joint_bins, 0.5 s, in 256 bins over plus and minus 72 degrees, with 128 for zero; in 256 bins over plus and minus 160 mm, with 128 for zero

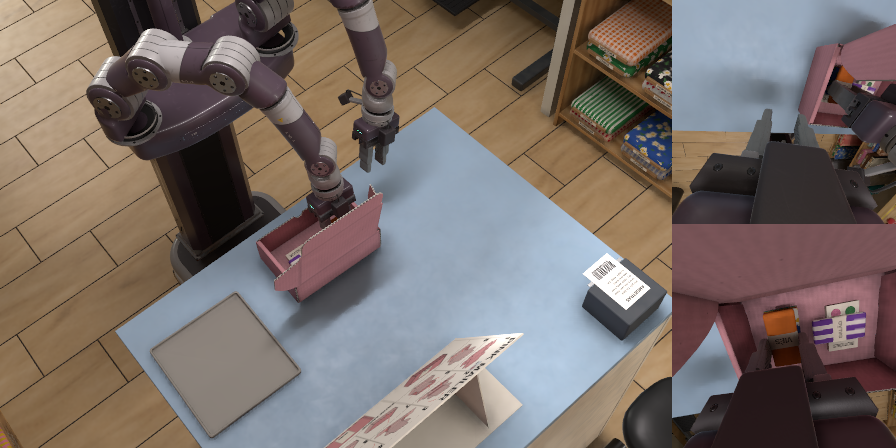R joints -33 47 23 83 -17 21 51, 460 45 58, 16 -2 -99, -5 -100 1, 41. L joints 8 27 21 112 38 21 -44, 418 190 136, 9 -21 -97, -1 -98 21, 34. Torso joints 769. Base. Camera 1298 -513 1584, -46 31 -83, 63 77 -7

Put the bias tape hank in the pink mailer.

128 132 129 125 126 125 130 84 128 128 128 128 128 128 128 92 128 128 128 128
